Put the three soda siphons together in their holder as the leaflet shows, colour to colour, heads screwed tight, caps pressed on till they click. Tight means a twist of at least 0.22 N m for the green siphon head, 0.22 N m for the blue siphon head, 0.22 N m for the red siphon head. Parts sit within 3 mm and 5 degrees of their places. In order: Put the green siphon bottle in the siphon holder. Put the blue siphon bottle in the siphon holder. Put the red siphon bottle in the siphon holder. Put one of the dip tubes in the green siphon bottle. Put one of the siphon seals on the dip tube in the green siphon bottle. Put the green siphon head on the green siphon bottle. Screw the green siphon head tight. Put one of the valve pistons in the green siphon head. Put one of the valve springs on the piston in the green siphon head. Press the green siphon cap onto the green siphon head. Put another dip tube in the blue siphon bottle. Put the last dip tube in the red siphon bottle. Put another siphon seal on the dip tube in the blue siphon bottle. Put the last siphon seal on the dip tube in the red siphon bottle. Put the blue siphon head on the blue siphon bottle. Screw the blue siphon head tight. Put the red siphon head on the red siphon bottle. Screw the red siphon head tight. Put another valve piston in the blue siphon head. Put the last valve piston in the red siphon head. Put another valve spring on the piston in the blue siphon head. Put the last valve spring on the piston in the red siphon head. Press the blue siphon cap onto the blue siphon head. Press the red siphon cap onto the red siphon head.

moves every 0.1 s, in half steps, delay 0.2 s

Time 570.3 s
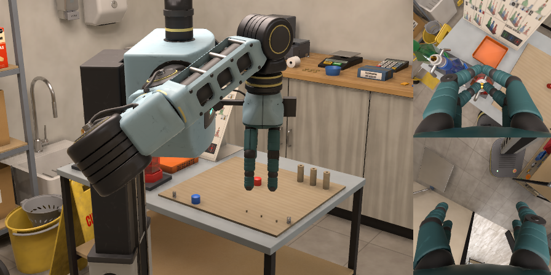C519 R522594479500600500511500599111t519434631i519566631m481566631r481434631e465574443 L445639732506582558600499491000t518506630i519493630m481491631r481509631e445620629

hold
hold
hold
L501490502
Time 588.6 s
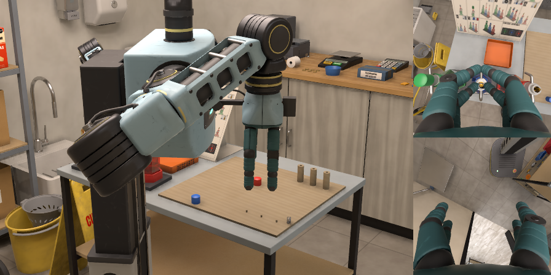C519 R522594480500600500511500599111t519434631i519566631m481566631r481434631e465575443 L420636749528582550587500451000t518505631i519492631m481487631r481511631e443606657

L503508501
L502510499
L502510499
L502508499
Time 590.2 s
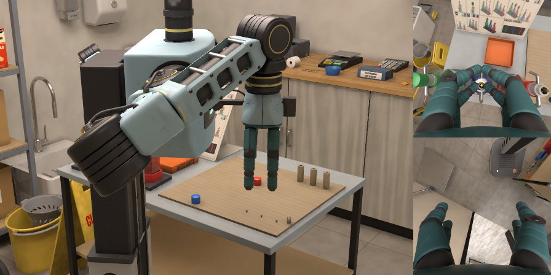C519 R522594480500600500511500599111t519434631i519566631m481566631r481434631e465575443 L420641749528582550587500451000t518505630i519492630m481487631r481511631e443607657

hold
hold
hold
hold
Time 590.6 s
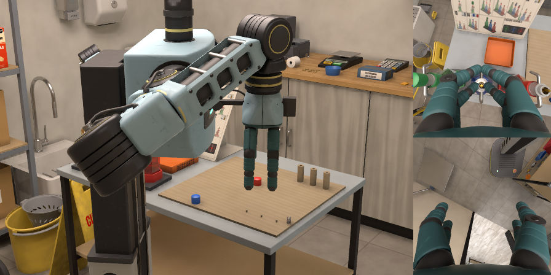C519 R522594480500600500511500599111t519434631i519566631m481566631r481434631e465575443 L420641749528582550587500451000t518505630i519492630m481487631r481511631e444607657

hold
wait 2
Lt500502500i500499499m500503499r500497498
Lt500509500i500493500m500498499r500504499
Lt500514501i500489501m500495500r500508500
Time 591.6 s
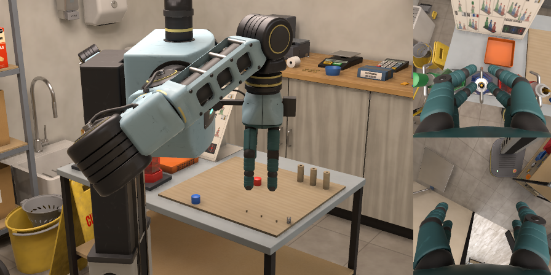C519 R522594480500600500511500599111t519434631i519566631m481566631r481434631e465575443 L420641749528582550587500451021t518519631i519482631m481482631r481519631e444607657

L502498499
L502490499
L504480501
L515468499
L529460498
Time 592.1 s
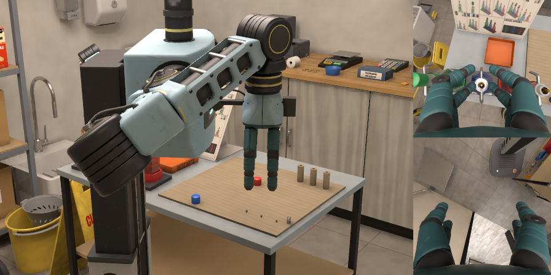C519 R522594480500600500511500599111t519434631i519566631m481566631r481434631e465575443 L420640749528582550587501451022t518519631i519481631m481481631r481519631e443607657

L555456494
L581460491
L609472485500502500500
L628484483e527552474
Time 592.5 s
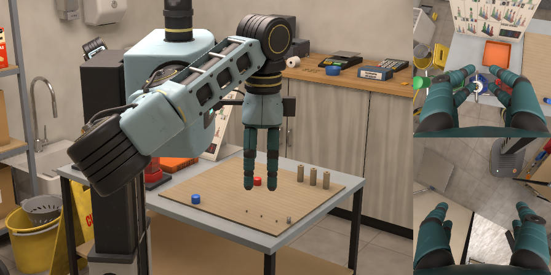C519 R522594480500600500511500599111t519434631i519566631m481566631r481434631e465575443 L427633748527582550587501451022t518519631i519481631m481481631r481519631e443609654

L638492477499506498500
L641494474499506498500
L639496468499508498500
L638498464499510498500
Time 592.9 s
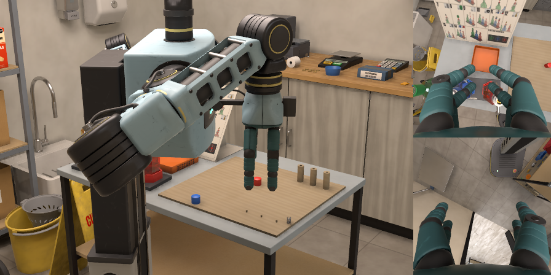C519 R522594479500600500511500599111t519434631i519566631m481566631r481434631e465574443 L445631745527582550587502450022t518519631i519481631m481481631r481519631e446615650

L636498459499512498500
L635500455499514498500
L633502449499514496500
L631506446499516496500
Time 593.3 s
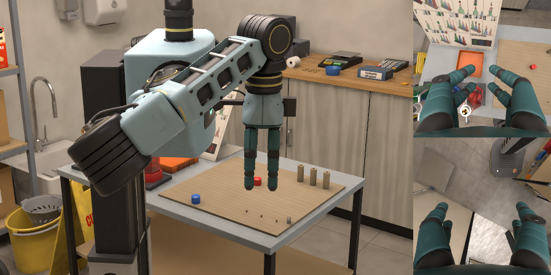C519 R522594479500600500511500599111t519434631i519566631m481566631r481434631e465574443 L470630738530582549584502445022t518519631i519481631m481481631r481519631e452624645

L628510441497520499500
L624512437497522499500
L620516431499526498500
L618520427499528498500
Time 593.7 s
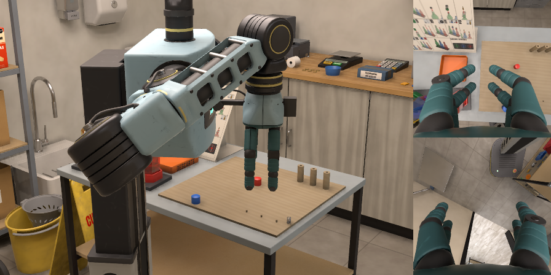C519 R523594479500600500511500599111t519434631i519566631m481566631r481434631e465574443 L491632728535582545578502438022t518519631i519481631m481481631r481519631e457629641

L613526424499530498500
L613532424497534499500
L610538428497536499500
L609544430497540499500
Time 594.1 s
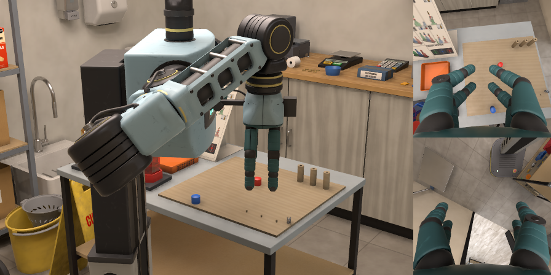C519 R523594479500600500511500599111t519434631i519566631m481566631r481434631e465574443 L510635715541582540567502426022t518519631i519481631m481481631r481519631e461632636

L605550431499542498500
L603554430499544498500
L597558426499544498500
L589562420497544499500
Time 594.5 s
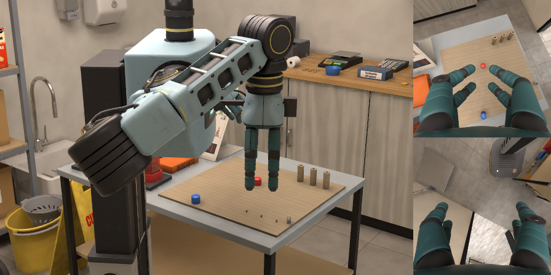C519 R523594479500600500511500599111t519434631i519566631m481566631r481434631e465574443 L528643703549582529549501413022t518519631i519481631m481481631r481519631e464635631

L579564411497542499500
L571566405497542499500
L562566398499542498500e491494456
L552566395499542498500e465480474
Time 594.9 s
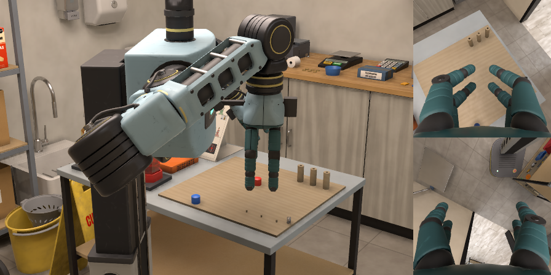C519 R523594479500600500511500599111t519434631i519566631m481566631r481434631e465574443 L542653689555582516527501404022t518519631i519481631m481481631r481519631e466635625

L543568392500540500500e442466497
L536570390498540501500e433458519
L531576389497542499500e450468520
L531580394497542499500e473484514
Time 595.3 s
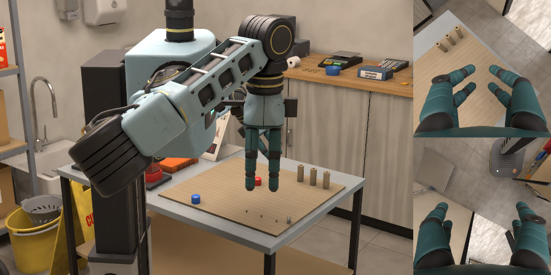C519 R523594479500600500511500599111t519434631i519566631m481566631r481434631e465574443 L550664671557582504505502400022t518519631i519481631m481481631r481519631e459631623

L533584400497544499500e496500508
L535586405498546501500e511508513
L534584414498544501500
L529576426498538501500
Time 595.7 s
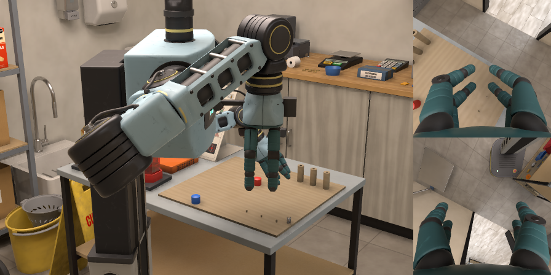C519 R523594479500600500511500599111t519434631i519566631m481566631r481434631e466575443 L555677653556582490480501402022t518519631i519481631m481481631r481519631e456630625

L519558447498528501500
L513540464498520501500
L506522481500512500500
L503512490
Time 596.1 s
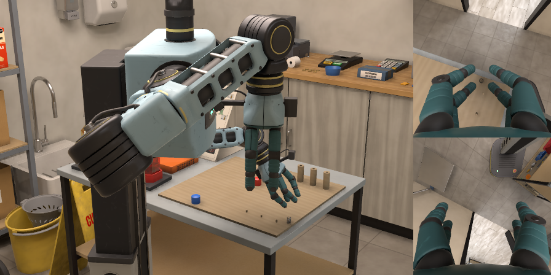C519 R523594479500600500511500599111t519434631i519566631m481566631r481434631e465574443 L559688642553582479463500407022t518519631i519481631m481481631r481519631e459632627

hold
hold
hold
hold
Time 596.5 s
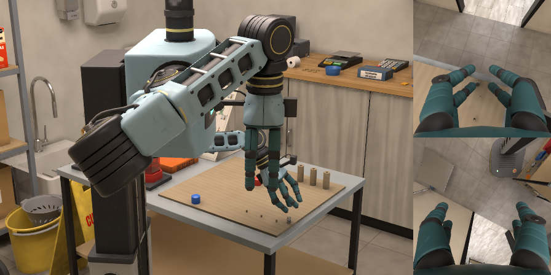C519 R523594479500600500511500599111t519434631i519566631m481566631r481434631e465574443 L560689641553582478461501408022t518519631i519481631m481481631r481519631e460632627

hold
L499502503
L497502503
hold
hold
L499500503
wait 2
L501506504
L502512506
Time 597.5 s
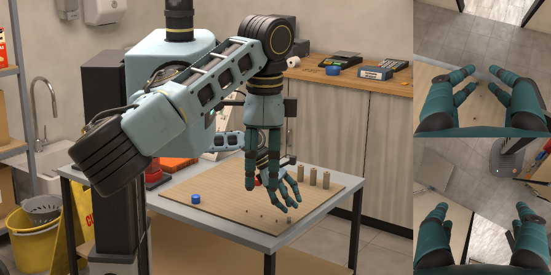C519 R523594479500600500511500599111t519434631i519566631m481566631r481434631e465574443 L559690641553582478461501408022t518519631i519481631m481481631r481519631e460632628

L505522509
L506528511497500499500
L506536511
L506538511
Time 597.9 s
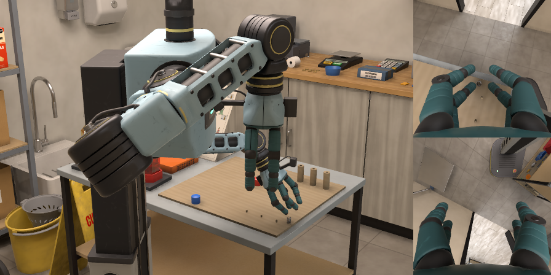C519 R523594479500600500511500599111t519434631i519566631m481566631r481434631e465574443 L560693642553582478461500408022t518519631i519481631m481481631r481519631e461633628

L505534507
L503526503
L501518502
L499512503
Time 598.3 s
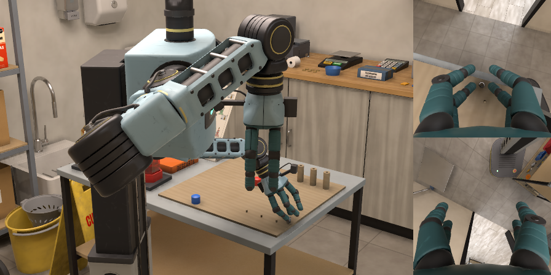C519 R523594479500600500511500599111t519434631i519566631m481566631r481434631e465574443 L561698643553582477460500408022t518519631i519481631m481481631r481519631e463634630

hold
hold
hold
Lt500495500i500505500m500505500r500495500
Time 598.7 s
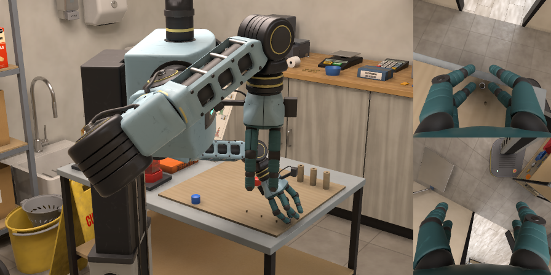C519 R523594479500600500511500599111t519434631i519566631m481566631r481434631e465574443 L561700644553582477460500408022t518519631i519481631m481481631r481519631e463634630

hold
Lt500495500i500505500r500495500
Lt500495500i500505500m500505500r500495500
Lt500495500i500505500m500505500r500495500
Lt500495500i500505500m500505500r500495500
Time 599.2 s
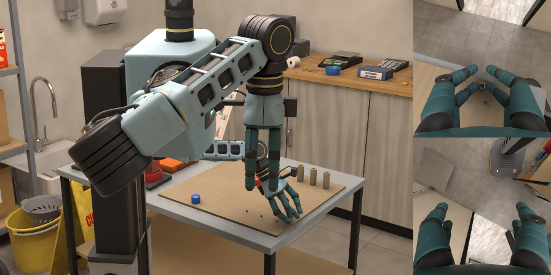C519 R523594479500600500511500599111t519434631i519566631m481566631r481434631e465574443 L561700643553582477461500408011t518513631i519486631m481486631r481514631e463634630

Lt500495500i500505500m500499500r500499500
Lt500495500i500505500m500499499r500500499
Lt500495500i500505500m500500499
L500494500t500498499i500503498m500506498r500494498
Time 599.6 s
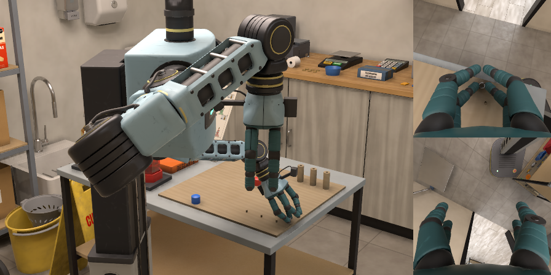C519 R523594479500600500511500599111t519434631i519566631m481566631r481434631e465574443 L561700643553582477461500408000t518507631i519492631m481486631r481513632e463634630

L499488503t500496497i500507496m500511497r500489496
L498474505t500498498i500504497m500507498r500493498
L496464514500496500500
L490454533500490500500i500503499
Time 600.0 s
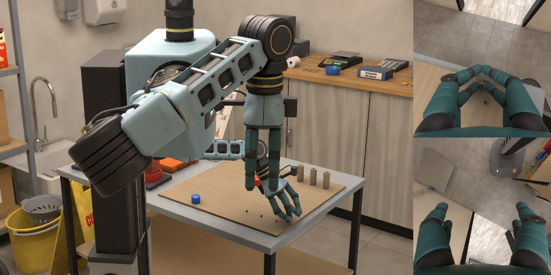C519 R523594479500600500511500599111t519434631i519566631m481566631r481434631e465574443 L561698644553582477461500408000t518506630i519493630m481488631r481511631e463634630

L485446554500484500500
L475444581500476500500r500493498
L467444600500468500500
L461446613500462500500
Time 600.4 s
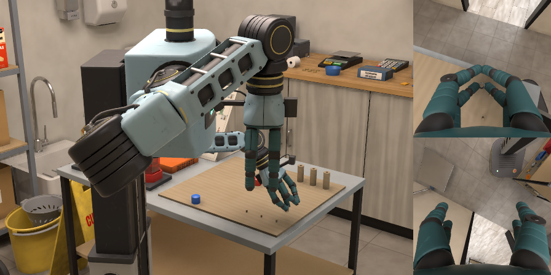C519 R523594479500600500511500599111t519434631i519566631m481566631r481434631e465574443 L560691649554582480466500406000t518506630i519493631m481488631r481512631e461633630

L454446618500460500500
L449446620500458500500
L446446618500458500500
L439446617502456499500
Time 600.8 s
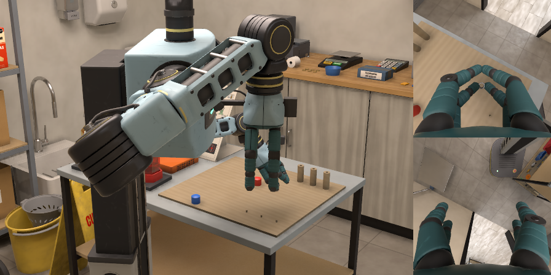C519 R523594479500600500511500599111t519434631i519566631m481566631r481434631e465574443 L552680670557582493489499401000t518506630i519493631m481488631r481511632e457630632

L436448614502454499500
L430446609502454499500
L425446607500454500500
L419446602501454502500
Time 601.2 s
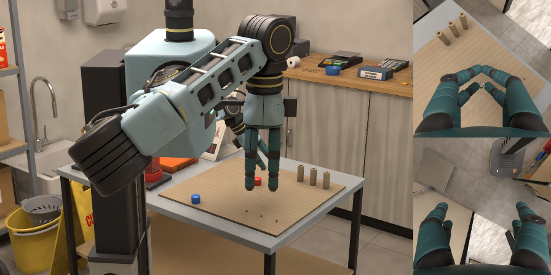C519 R523594479500600500511500599111t519434631i519566631m481566631r481434631e465574443 L542671690557582508515499401000t518506630i519493631m481488631r481511632e455628634

L413448598501452502500
L410448593503452501500
L404448589502452499500
L399450582502452499500
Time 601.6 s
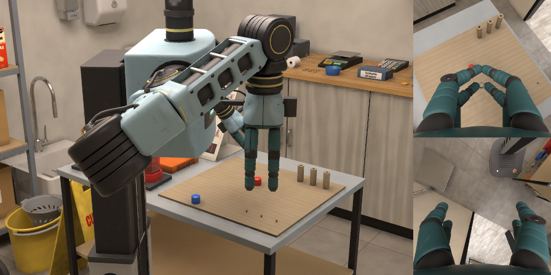C519 R523594479500600500511500599111t519434631i519566631m481566631r481434631e465574443 L528662707553582522540499408000t518506630i519493631m481488631r481511632e452626635

L395450577500452500500
L390452572501450502500
L386452567501450502500
L384454562501452502500
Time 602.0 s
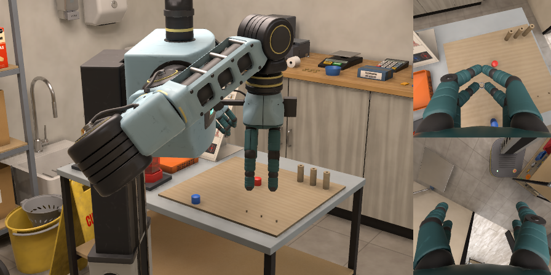C519 R523594479500600500511500599111t519434631i519566631m481566631r481434631e465574443 L511654721545582536563499423000t518506630i519493631m481488631r481511632e450624636

L379456555501452502500
L377456547501454502500
L373458542503454501500
L371460537501454502500
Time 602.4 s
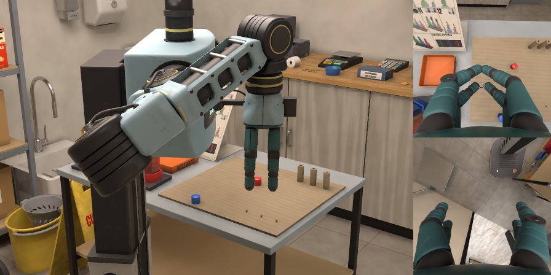C519 R522594479500600500511500599111t519434631i519566631m481566631r481434631e465574443 L491646731533582546582499443000t518506630i519493631m481488631r481511632e447621636

L369462531501454502500
L367462525501454502500
L367462521501456502500e487486500
L378468515501460502500e498496505
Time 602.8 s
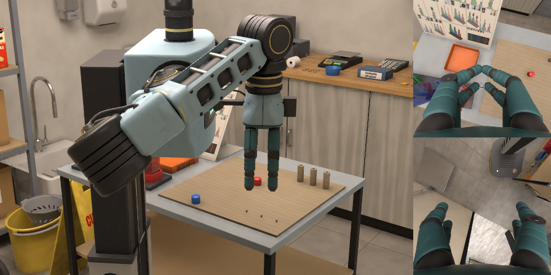C519 R522594479500600500511500599111t519434631i519566631m481566631r481434631e465574443 L469639737520582554594499466000t518506630i519493631m481488631r481511632e444618636

L393474510500466500500e500498506
L420482507501474502500
L446488504501482502500
L472494504
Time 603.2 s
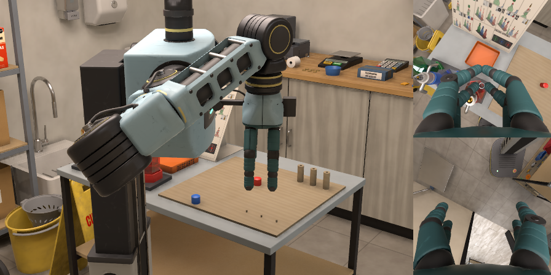C519 R522594479500600500511500599111t519434631i519566631m481566631r481434631e465574443 L450634739509582557599499485000t518506630i519493631m481488631r481511632e443617637

L485498501501494502500
hold
L496500501
hold
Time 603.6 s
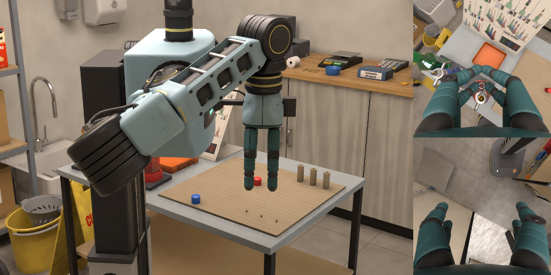C519 R522594479500600500511500599111t519434631i519566631m481566631r481434631e465574443 L446634739506582557600500490000t518506630i519493631m481488631r481511632e443616637

hold
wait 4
L504498499
hold
L504500499
